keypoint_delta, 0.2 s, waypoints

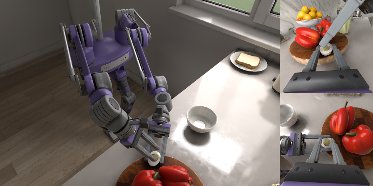R 43 621 344, 62 78 -13, -34 12 -93, 30. L 43 657 339, -21 18 -96, -98 0 21, 42. Camera 1620, -1 70 71, 100 1 0

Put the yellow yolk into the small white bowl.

R503502500494505500503497497 L500500500504500499495500501
